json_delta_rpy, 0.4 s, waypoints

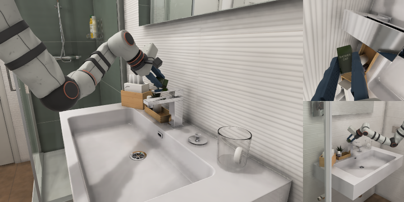R 530 -380 1021, 56 -42 -71, -77 4 -63, 28. Camera -190 -595 1170, 91 31 -28, 32 -95 -1

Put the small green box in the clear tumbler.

{"arm": {"position": {"x": -23.6, "y": -41.5, "z": 36.2}, "rotation": {"roll": 24.7, "pitch": -6.4, "yaw": -31.8}, "grip": 0.20}}
